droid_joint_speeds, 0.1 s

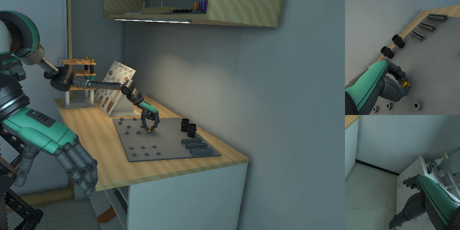R joints -4 54 42 103 64 -87 -12, 401 -548 1035, 0 0 -100, 100 0 0, 96, tips 15 -12 123, 21 106 124, 4 106 125, -13 107 122, -28 104 102. L joints 32 40 -31 85 27 -60 32, 591 306 839, 3 1 -100, -99 -13 -3, 13, tips 15 -31 124, 24 -60 126, 6 -59 125, -10 -40 59, -21 -40 54. Torso joints 302. Base. Camera 540 -1001 1303, 11 95 -29, 99 -9 8

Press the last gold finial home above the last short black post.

[0.00, 0.00, 0.01, 0.00, 0.00, 0.00, 0.00, 0.00, 0.000, 0.000, 0.000, 0.000, 0.000, 0.000, 0.000, 0.000, 0.000, 0.000, 0.000, 0.000, 0.000, 0.000, 0.000, 0.03, 0.07, 0.05, 0.15, 0.07, -0.15, 0.00, 1.00, 0.005, -0.010, -0.007, 0.000, 0.000, 0.000, 0.000, 0.000, 0.000, 0.000, 0.000, 0.000, -0.002, -0.007, -0.014, 0.000, 0.000, 0.000, 0.00]
